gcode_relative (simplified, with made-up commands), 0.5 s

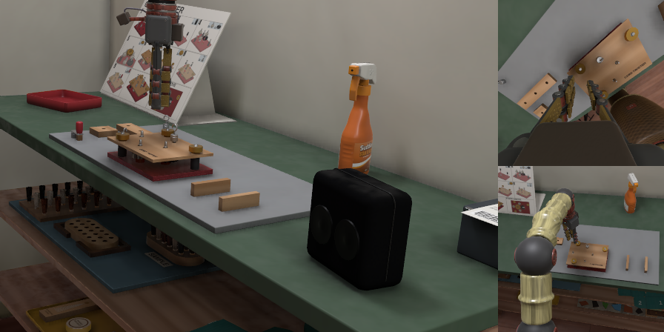R 616 146 141, -1 -1 -100, -48 -88 2, 27. Base. Camera 68 -1362 435, 44 86 -26, 89 -44 7

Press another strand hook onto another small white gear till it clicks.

G91 G1 X-25.9 Y102.8 Z-14.8
